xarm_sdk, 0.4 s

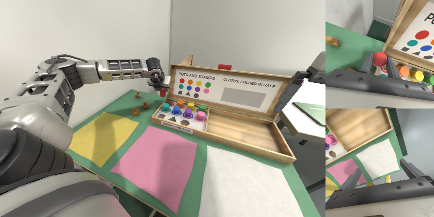R 452 -112 249, 0 0 -100, 0 -100 0, 110. L 580 392 120, 62 22 -75, 34 -94 0, 37. Base. Head 36 36. Camera 111 52 402, 65 48 -59, 59 -81 0
right.set_servo_cartesian([451.9, -111.5, 249.2, 180.0, 0.0, 0.0])
right.set_gripper_position(850)
left.set_servo_cartesian([580.0, 392.0, 120.1, 180.0, -41.0, 19.8])
left.set_gripper_position(285)
base.move(0.0, 0.0, 0.0)
head.move(36.0, 36.1)

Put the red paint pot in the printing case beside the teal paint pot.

right.set_servo_cartesian([451.8, -111.6, 249.2, 180.0, 0.0, 0.0])
left.set_servo_cartesian([589.7, 347.7, 96.9, 179.4, -41.1, 16.9])
left.set_gripper_position(247)
head.move(35.9, 36.1)
